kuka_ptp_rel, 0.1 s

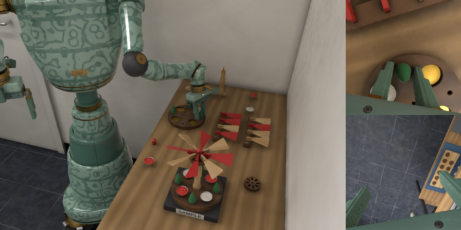R joints 100 38 -104 99 -114 96 -149, 469 -179 1100, 0 0 -100, 0 100 0, 110. L joints 57 -11 118 107 121 87 -111, 232 484 832, 15 8 -98, 50 -87 1, 31. Torso joints 449. Base. Camera 1282 119 1631, -79 18 -59, 22 97 0

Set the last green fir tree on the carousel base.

L: PTP_REL {A1 0.86, A2 -0.19, A3 -0.64, A4 2.02, A5 -1.56, A6 1.93, A7 -1.21}
L: GRIP(36.0)
